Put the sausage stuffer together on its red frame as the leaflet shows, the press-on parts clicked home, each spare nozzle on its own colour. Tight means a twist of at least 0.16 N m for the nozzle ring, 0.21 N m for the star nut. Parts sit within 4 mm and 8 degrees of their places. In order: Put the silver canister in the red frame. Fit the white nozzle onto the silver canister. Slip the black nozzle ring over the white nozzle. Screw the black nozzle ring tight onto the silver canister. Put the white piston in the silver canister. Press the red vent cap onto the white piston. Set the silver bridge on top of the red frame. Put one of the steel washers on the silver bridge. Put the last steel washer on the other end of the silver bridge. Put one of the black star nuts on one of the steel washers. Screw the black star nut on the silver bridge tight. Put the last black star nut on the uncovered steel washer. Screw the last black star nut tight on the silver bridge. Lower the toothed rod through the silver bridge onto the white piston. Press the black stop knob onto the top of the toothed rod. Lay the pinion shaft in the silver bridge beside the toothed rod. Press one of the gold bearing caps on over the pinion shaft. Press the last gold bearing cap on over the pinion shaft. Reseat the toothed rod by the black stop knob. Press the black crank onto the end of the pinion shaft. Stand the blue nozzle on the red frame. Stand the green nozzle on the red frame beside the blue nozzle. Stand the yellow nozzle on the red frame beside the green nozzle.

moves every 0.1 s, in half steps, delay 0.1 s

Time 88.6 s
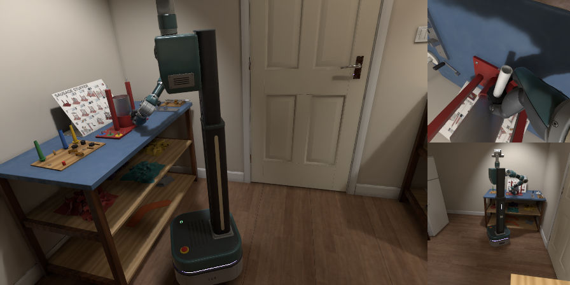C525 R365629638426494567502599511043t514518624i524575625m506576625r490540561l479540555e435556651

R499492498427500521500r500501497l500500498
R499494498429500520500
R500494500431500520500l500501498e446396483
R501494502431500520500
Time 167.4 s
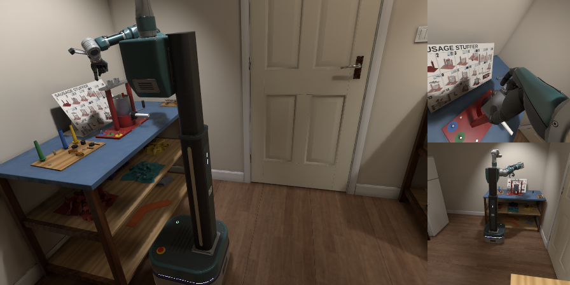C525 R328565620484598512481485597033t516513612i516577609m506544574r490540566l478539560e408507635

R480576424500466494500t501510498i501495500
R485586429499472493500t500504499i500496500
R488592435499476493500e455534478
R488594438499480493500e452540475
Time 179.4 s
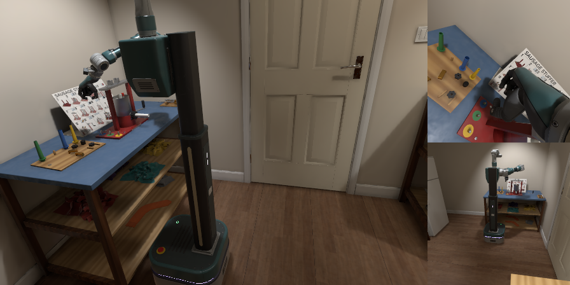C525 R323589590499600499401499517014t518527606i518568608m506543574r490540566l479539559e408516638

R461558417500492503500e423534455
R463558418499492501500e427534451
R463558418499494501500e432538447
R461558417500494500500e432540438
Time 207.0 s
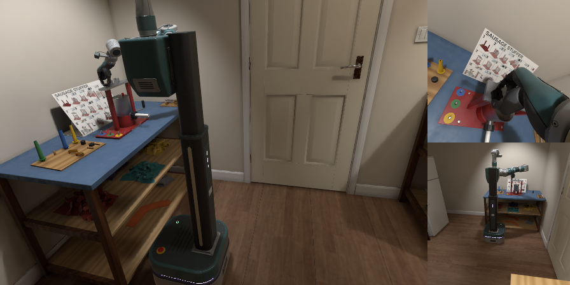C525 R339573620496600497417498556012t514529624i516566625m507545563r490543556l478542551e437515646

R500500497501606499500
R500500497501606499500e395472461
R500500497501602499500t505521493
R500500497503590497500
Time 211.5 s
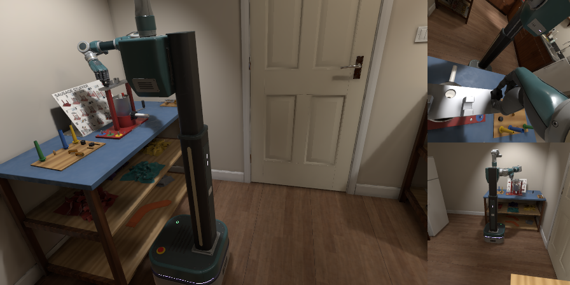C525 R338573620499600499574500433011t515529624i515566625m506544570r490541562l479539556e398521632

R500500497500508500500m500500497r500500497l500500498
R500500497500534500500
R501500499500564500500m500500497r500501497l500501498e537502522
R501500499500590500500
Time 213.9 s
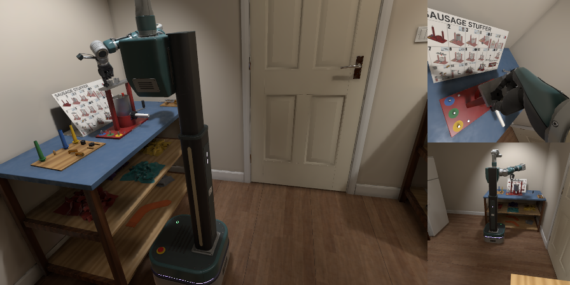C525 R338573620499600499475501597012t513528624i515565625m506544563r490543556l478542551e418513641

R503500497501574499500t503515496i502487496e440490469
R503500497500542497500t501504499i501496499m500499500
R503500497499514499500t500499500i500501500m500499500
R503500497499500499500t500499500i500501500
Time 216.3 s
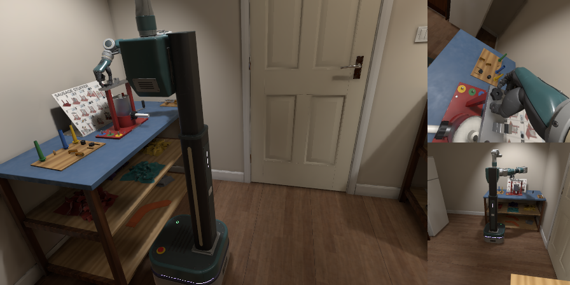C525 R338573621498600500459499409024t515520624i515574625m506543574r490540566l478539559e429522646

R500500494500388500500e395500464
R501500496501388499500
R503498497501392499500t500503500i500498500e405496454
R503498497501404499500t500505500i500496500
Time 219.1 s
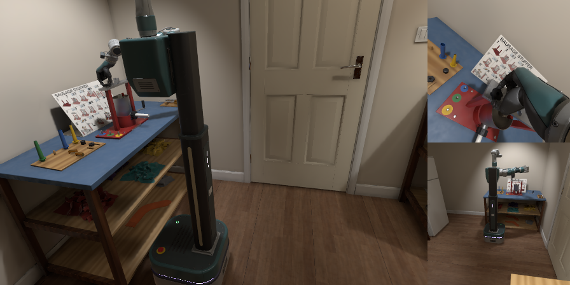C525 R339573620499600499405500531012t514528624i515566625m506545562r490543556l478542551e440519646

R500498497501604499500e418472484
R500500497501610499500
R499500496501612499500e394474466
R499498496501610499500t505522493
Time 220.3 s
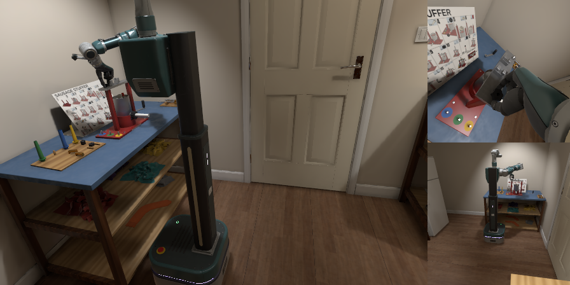C525 R338574620499600499515501599016t513526624i515569625m506545562r490543556l478542551e405511635

R504496499500418500500t501494500i500506500m500499505r500500503l500498504
R504498499500400500500i500504500m500498507r500499503l500499503
R501500499500392500500t501498500i500501500m500498508r500498507l501498505
R501498499500390500500m500500506l500500503e604526532
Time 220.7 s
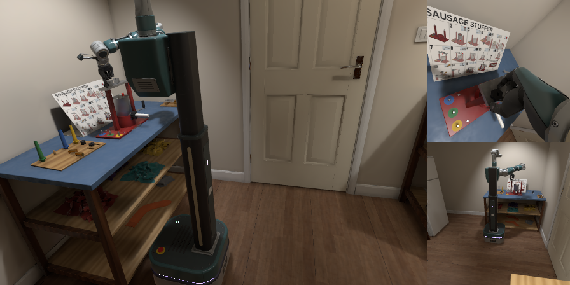C525 R339574620500600499454501589024t514520624i515574625m506543568r490542559l478540554e418512641

R500498497499392501500m500500504r500500504l500500503
R500498497499396501500m500501503r500500502l500500502
R500498497500404503500m500500502r500500502
R501498499500412503500l501500501
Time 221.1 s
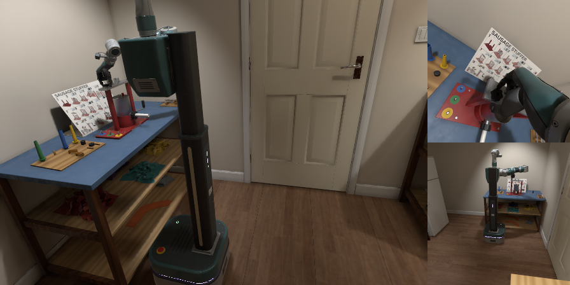C525 R339573620500600500405500532024t515520624i515574625m506544574r490541565l478540558e437517646

R501498499499416501500l501500501e525510503
R499498499499418501500
R499498499499420501500
R500500497497420500500l500499501
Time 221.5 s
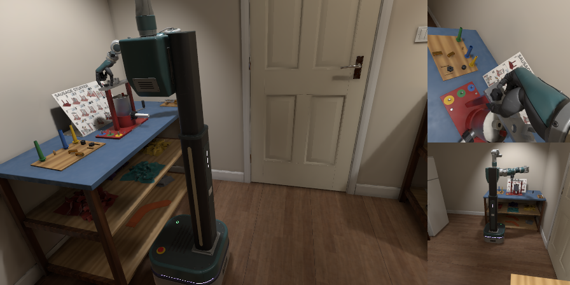C525 R338573620499600500404499472024t515519624i515574625m506543574r490541566l479540559e442520647

R501500499497416500500
R500498497500410500500
R500498497501400501500
R500498494500392500500e411504482
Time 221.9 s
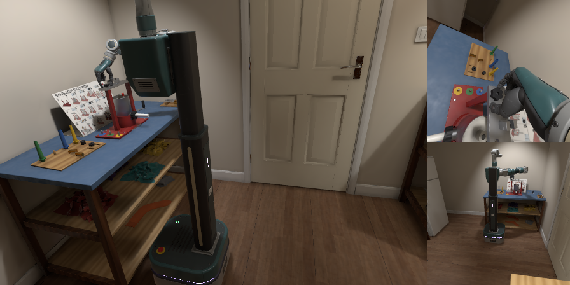C525 R338573621499600500439499421024t515519624i515574625m506543574r490541566l479539560e434522646

R501500496500390500500
R501500496500390500500e396496466
R501500496500388500500
R501496496501388499500t501502500i500498500
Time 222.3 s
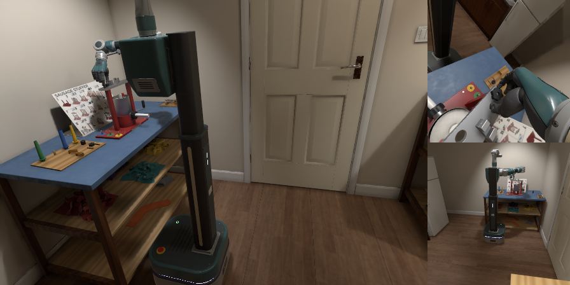C525 R338574620498600499514499401024t515519624i515574625m506543574r490541566l479539560e415522641

R503498497501402499500t501505500i500495500e420500458
R503498497501418499500
R504498499503448497500t500505500i500495500
Rt500504500i500495500
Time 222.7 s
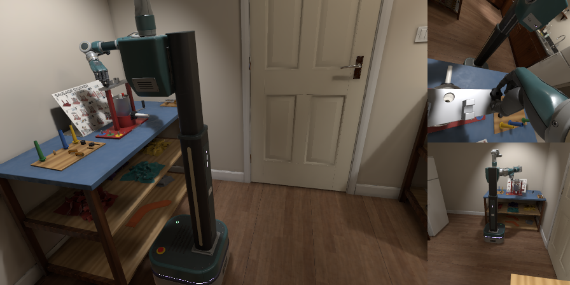C525 R338573620498600497572499431018t515524624i515569625m507543574r490541566l479539560e399522634

R503500500503496500500t500504500i500495500
Rt500501499i500497499
R503500497501502501500t500508498i501491497m500500498r500500499l500500499
R501500499500524500500t501515496i502483495m500500497r500500497l501500497
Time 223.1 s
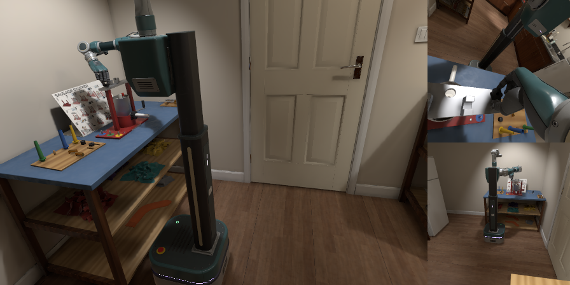C525 R338573620499600498575500434015t515526624i515568626m507543574r490541566l479539560e397522632

R501500499500554500500t502521494i503478493m500500497e526498517
R503498500500582500500m500500497r500500497l501501497
R503498500501600501500m500500497r500500497l501501497
R501498499500610500500t504520494m500500497e588502542
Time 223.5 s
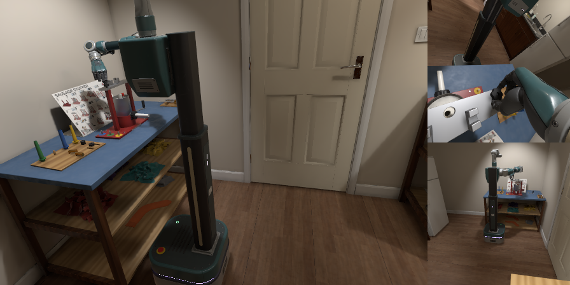C525 R338573620499600499540500408012t513528624i515566625m507544570r490540562l479539556e404522636

R501498499500612500500m500500497r500500497l500500498
R501498499500614500500m500500497l500500498
R504498499501614501500m500500497r500501497l500500498
R503498497500606503500e592498518
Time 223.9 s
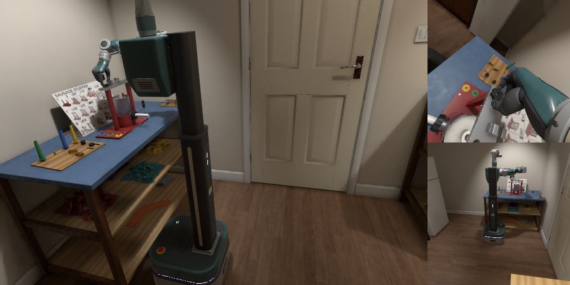C525 R338573620500600500461500408012t514528624i515566625m507544567r490540559l479540553e423522644

R503498497500598503500m500500497r500501498l500501499
R503498497500592503500
R503498497500588503500
R501498496500582500500m500501499r499501499l500501499e530490501
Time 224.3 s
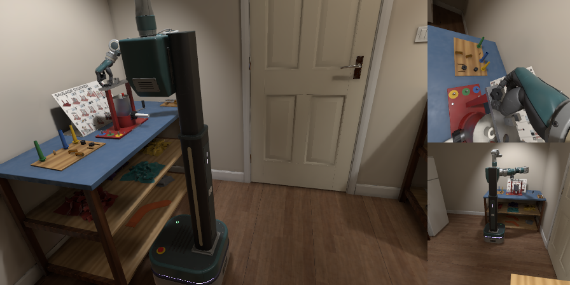C525 R338573621499600500411499455012t514528624i515566625m507544563r490541557l479541552e439522647

R501498496500580500500
R501498496501582501500
R501498496501584501500
R501498496500590500500
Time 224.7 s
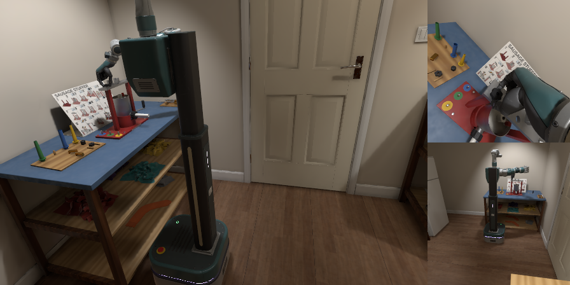C525 R339573620499600500401499513013t514527624i515566625m507545563r490542556l478542551e442520647

R501500496500598500500
R500500494501604499500
R500498494501608499500e405468477
R500498497501612499500
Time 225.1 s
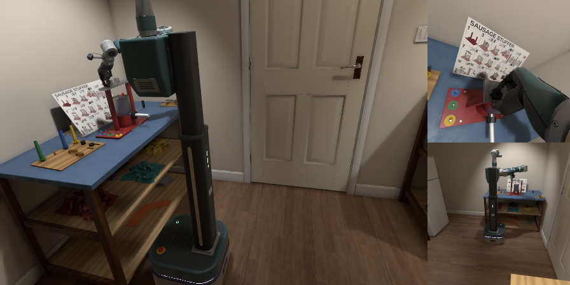C525 R339574620499600499433500574013t514527624i515566625m507545563r490542556l478542551e430517645

R500498497501612499500
R501498496501602499500t505521493i503481494r500501499e416488465
R501500496501584499500t505519495i503483495
R501498496499554499500t502509498i501492498e460490478
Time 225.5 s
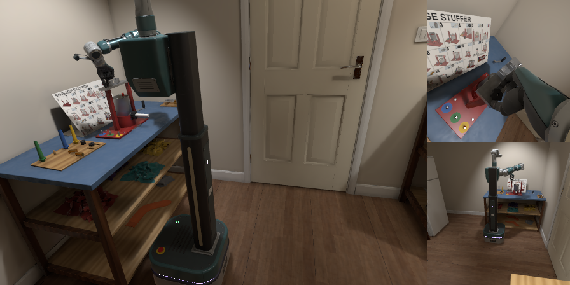C525 R339574620499600499503501600013t513527624i515565625m507545563r490543556l478542551e410512638

R500498497499522499500t500499500i500500499r500499500
Ri500501500
R501498496500496500500t501499500i500502500
R501498496500476500500t501498500i500502500
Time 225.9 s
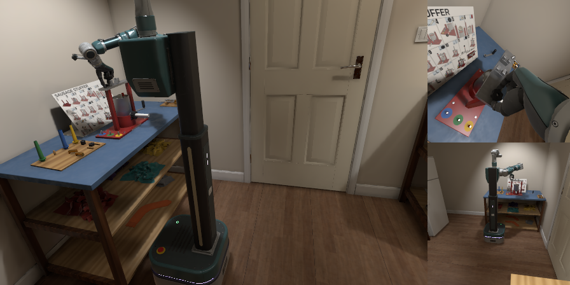C525 R338574620499600499519501598016t513525624i515567625m507545563r490542556l478542551e405511635

R503498497500450500500t501496500i500503500
R503500497500422500500t501495500i500506500m500499505r500498503l500499504e561502529
R503500497500402500500m500498507r500499506l500499503
R503500497500392500500t501498500i500503500m499499509r500499505l501498506
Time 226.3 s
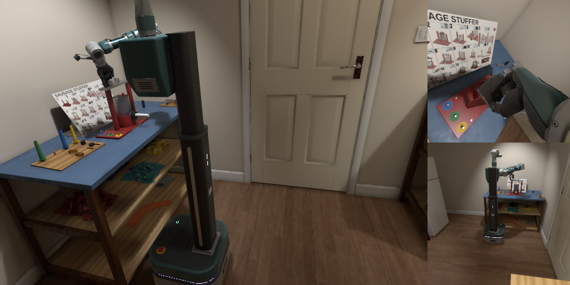C525 R338574620499600499476501597022t514521624i515572625m507544565r490541558l478541553e412511639

R503500497500390500500l500499503e605524533
R501498499500392500500m500501504r500500502l500500503
R500498497499396501500r500500502l500500502
R500498497499402501500r500500502
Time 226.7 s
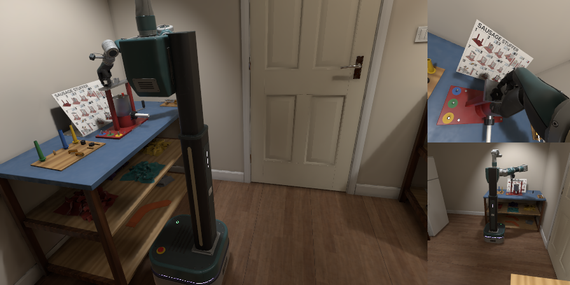C525 R339573620500600500414500552024t515520624i515574625m506543573r490540563l478540557e432515645

R501498499499410501500m500500501r500500502
R500498500499416501500r500500502l501500501
R499500499499418501500r500500502e510506501
R500498497499420501500
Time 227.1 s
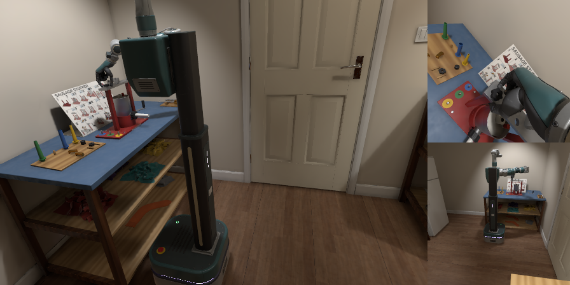C525 R338573620499600501401500489024t515520624i515574625m507543574r490540565l479539559e442520647

R500498497499420501500
R501500499497416500500
R500498497499410501500
R500498497500402500500
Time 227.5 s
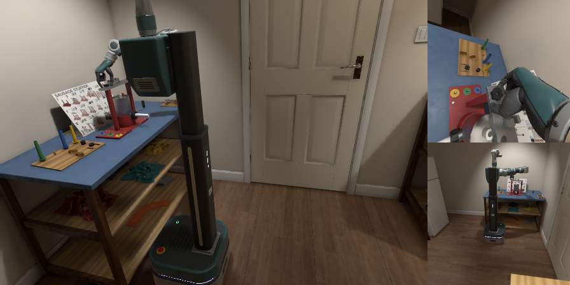C525 R338573621499600500424499435024t515520624i515574625m507543574r490540566l479539559e438521647

R501498496500394500500
R500500494500390500500e401502475
R501500496500390500500
R501498496500388500500
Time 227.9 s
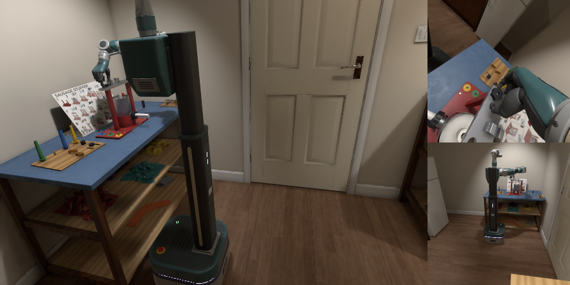C525 R338574620498600499490499401024t515520624i515574625m507543574r490540566l479539559e421522644

R501498496501388499500e402498454
R501498496501398499500t500505500i500496500
R503498497501414499500
R504500499503442497500i500496500e460494472
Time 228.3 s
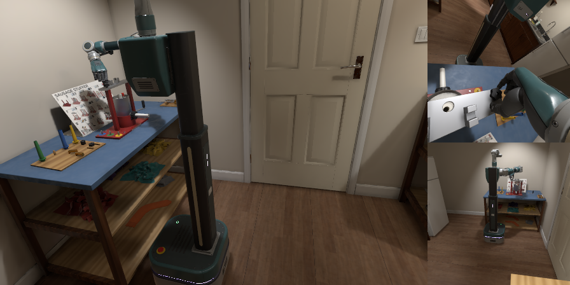C525 R338574620498600497561499421021t515522624i515572625m507543574r490540566l479539559e402522635

R504498499504474499500t500504500i500496500
Ri500496500
Rt500503500i500496500
hold
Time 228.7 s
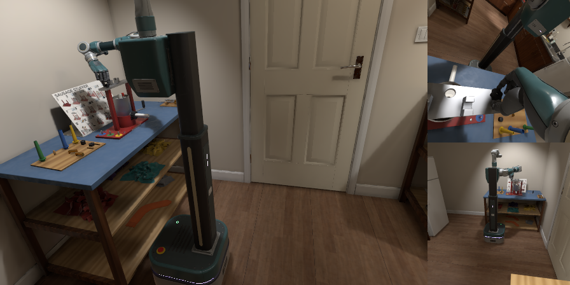C525 R338574620499600499575500434016t515526624i515569625m507543574r490540566l479539559e398521632

Rt501507498i501492498m500500498r500500498l500500499
R501500499500506500500t502511497i502488497m500500497r500500497l500500497
R501500499500532500500t502511497m500500497
R501498499500562500500t502512497i502487497m500500497r500500497
R503498500501588501500t502514497i502485496m500500497r500500497l501501498e558504535
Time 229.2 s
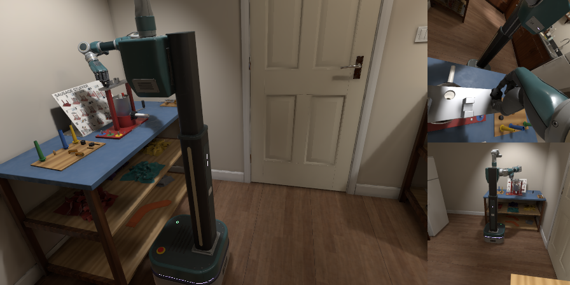C525 R338574620499600499568500427013t515527624i515568625m507544571r490540563l479540557e399522633

R503498500501604501500t502516496i502483495m500500497l501501498
R504498499500612500500t503518495i502481494m500500497r500500497l501501498
R504500499499612501500t504520494i503479493m500500497l500500498e601500537
R504498499501612501500m500500497r500501497l500500498
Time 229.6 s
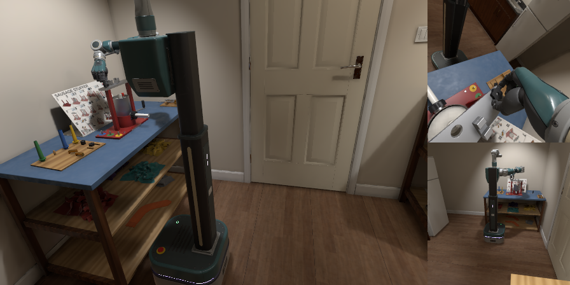C525 R338574620499600500505500400012t513528624i515567625m507544568r490540560l479540554e414523641

R503498497501612501500t504519494m500500497l500500498
R503498497499606501500m500501498r500501498l500501498
R504498496499598501500e572496509
R504498496500590503500
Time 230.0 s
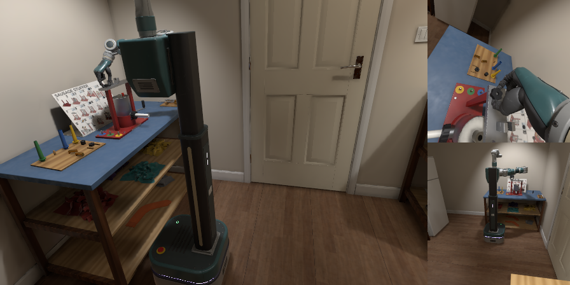C525 R338573621499600500432499427012t514529624i516567625m507544564r490541557l479541552e434522646

R503498494501584501500t504519494m500501499r499501499
R503498494501580501500
R503498494501580501500
R501498493501582501500
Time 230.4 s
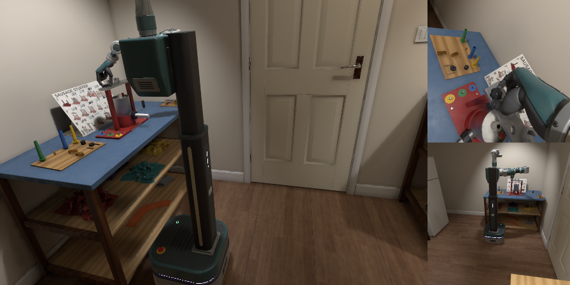C525 R338573621499600500402499480013t514528624i516567625m507545563r490542556l478541551e442521647

R501498493500586500500
R500498494500592500500e453478493
R500498494501600499500
R500498494503606500500
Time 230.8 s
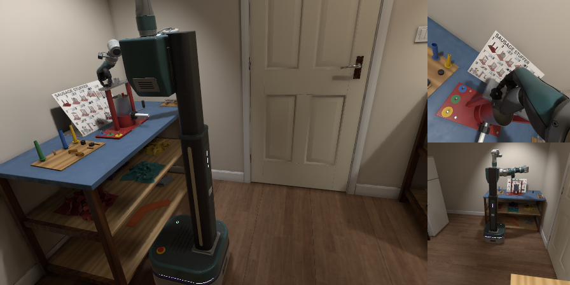C525 R339574621499600498409500541013t514528624i516567625m507545563r490542556l478542551e437519646

R499498493503610500500
R499498496503612500500t505520494i502481494r500501499e398474467
R499498496501610499500
R499498496501596499500
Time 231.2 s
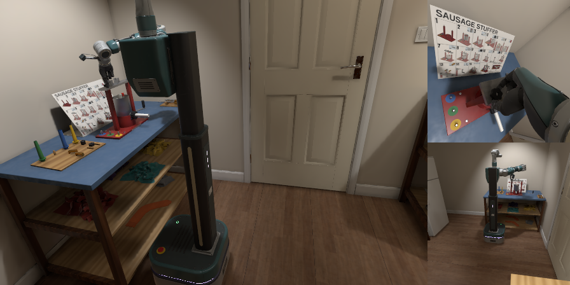C525 R339574620499600498464501593013t513528624i515566625m507545563r490542556l478542551e418514641

R499498496501576499500t504516496i502486496e436492468
R499498496503544500500t502505499i501495499
Rt500499500i500501500
Rt501499500
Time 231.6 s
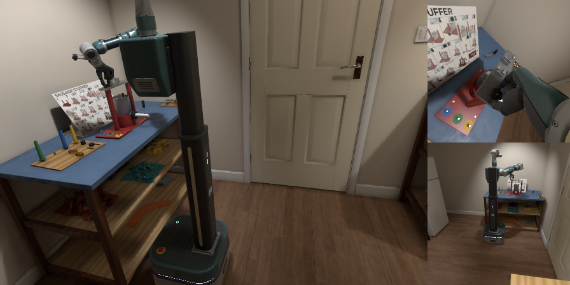C525 R339574620499600499518501598014t513527624i515567625m507545563r490543556l478542551e405512635

R500498497500492500500t501498500i500501500
R500498497500468500500t501498500i500502500
R501498499500442500500t501494500i500505500m500499502r500499502l500499501e544498521
R504498499500416500500i501505500m500499505r500499504l501498503
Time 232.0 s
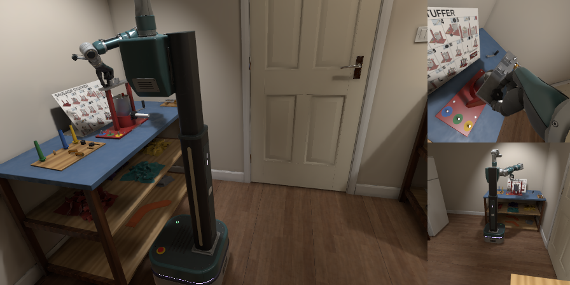C525 R338574620499600499509501600018t514525624i515570625m507545563r490543556l478542551e407512636

R504498499500398500500t501496500i500503500m500500506l501498505
R504500499500390500500t501499500m500500506r500499506l500499503e604520537
R501498499499390501500m500500506l500500502
R500498497499392501500m499499505r500500504l500500502
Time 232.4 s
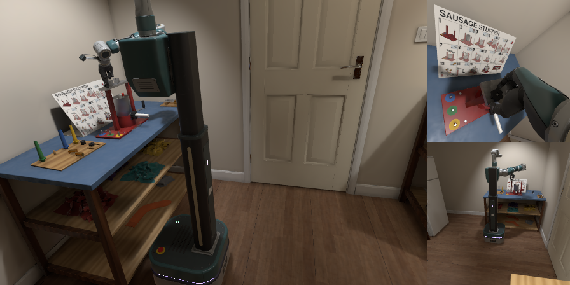C525 R339574620500600499444501583025t515520624i515574625m507545569r490541561l479539555e424514643

R500498497500396503500r500500502
R500498497500406503500r500500502l500500502e559518508
R500498497499414501500m500500501
R500498497499418501500r500500502l501500502
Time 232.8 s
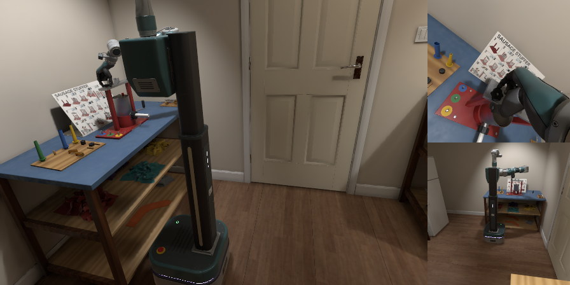C525 R339574620500600500403500522024t515520624i515574625m506543574r490541565l478539557e440519646

R500500500499418501500
R500498500499420501500
R500498497497420500500
R500498497497414500500
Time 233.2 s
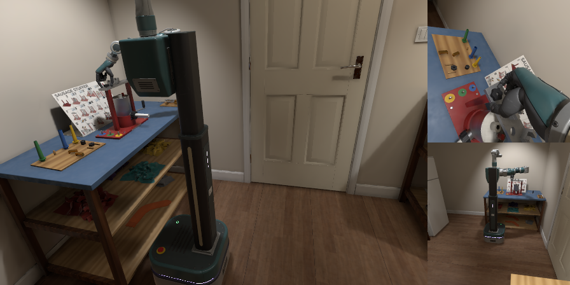C525 R338574621499600500407499464024t515520624i515574625m506543574r490541566l479539559e441521647

R500498497499408501500
R500498497500400500500
R501498496500394500500e409500481
R500500494500390500500
